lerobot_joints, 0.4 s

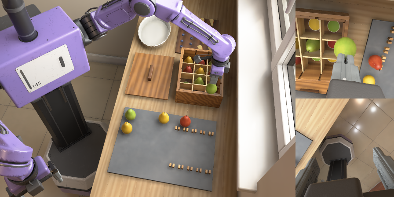R joints 154 4 11 75 21 -97 39, 553 -207 400, 0 0 -100, 0 -100 0, 94. L joints 140 22 -33 80 25 -66 15, 477 566 202, 0 0 -100, 63 -77 0, 3. Torso joints 811. Base. Camera 929 -111 1205, -45 33 -83, 60 80 -1
{"right_j1.pos": 154.1, "right_j2.pos": 4.1, "right_j3.pos": 11.4, "right_j4.pos": 74.8, "right_j5.pos": 20.6, "right_j6.pos": -96.5, "right_j7.pos": 39.3, "right_grip.pos": 100, "left_j1.pos": 140.3, "left_j2.pos": 22.3, "left_j3.pos": -32.7, "left_j4.pos": 79.7, "left_j5.pos": 25.1, "left_j6.pos": -65.9, "left_j7.pos": 14.7, "left_grip.pos": 4, "t1.pos": 811.3, "forward.pos": 0.0, "left.pos": 0.0, "turn_left.pos": 0.0}

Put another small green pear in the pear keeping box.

{"right_j1.pos": 154.1, "right_j2.pos": 4.2, "right_j3.pos": 11.4, "right_j4.pos": 74.9, "right_j5.pos": 20.5, "right_j6.pos": -96.5, "right_j7.pos": 39.2, "right_grip.pos": 100, "left_j1.pos": 137.9, "left_j2.pos": 27.2, "left_j3.pos": -34.5, "left_j4.pos": 74.9, "left_j5.pos": 25.1, "left_j6.pos": -66.4, "left_j7.pos": 14.2, "left_grip.pos": 7, "t1.pos": 811.4, "forward.pos": 0.0, "left.pos": 0.0, "turn_left.pos": 0.0}
